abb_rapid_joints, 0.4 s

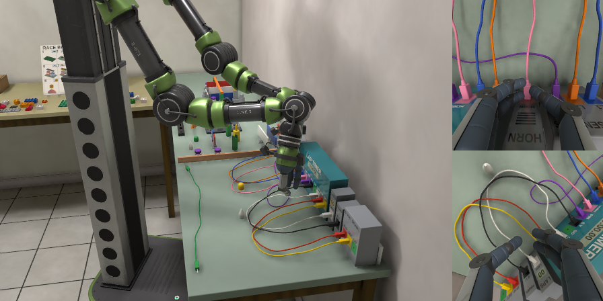R joints 2 19 78 -26 -104 -78, 579 -259 902, 8 23 -97, 32 92 24, 15, tips 0 -17 145, 12 15 147, -12 16 146. L joints -25 34 42 -28 -102 -53, 572 37 839, -3 -6 -100, -23 97 -5, 4, tips 0 11 144, 12 -11 147, -12 -11 147. Torso joints 726. Base. Camera 598 -1260 1508, -18 88 -44, 98 19 -2
T_ROB_R: MoveAbsJ [2.5,19.4,78.3,-25.8,-104.2,-78.0], vmax, fine, tool0;
T_ROB_R: g_MoveTo 15.4;
T_ROB_R: Set_thumb [0.0,-17.1,145.4];
T_ROB_R: Set_index [11.5,15.3,146.7];
T_ROB_R: Set_middle [-11.5,15.6,146.4];
T_ROB_L: MoveAbsJ [-24.8,34.3,42.5,-27.8,-101.6,-52.6], vmax, fine, tool0;
T_ROB_L: g_MoveTo 4.4;
T_ROB_L: Set_thumb [0.0,10.7,144.5];
T_ROB_L: Set_index [11.5,-10.7,146.8];
T_ROB_L: Set_middle [-11.5,-10.9,146.7];
Set_torso [725.8];
Set_base [0.0,0.0,0.0];

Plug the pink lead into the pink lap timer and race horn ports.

T_ROB_R: MoveAbsJ [2.3,19.8,77.5,-25.9,-104.0,-77.8], vmax, fine, tool0;
T_ROB_R: g_MoveTo 16.1;
T_ROB_R: Set_thumb [0.0,-17.2,145.4];
T_ROB_R: Set_index [11.5,15.6,146.6];
T_ROB_R: Set_middle [-11.5,15.9,146.5];
T_ROB_L: MoveAbsJ [-24.1,35.6,40.6,-27.8,-100.7,-52.3], vmax, fine, tool0;
T_ROB_L: g_MoveTo 0.0;
T_ROB_L: Set_thumb [0.0,-4.2,137.5];
T_ROB_L: Set_index [11.5,3.6,140.7];
T_ROB_L: Set_middle [-11.5,2.5,140.7];
Set_base [0.2,0.0,0.0];
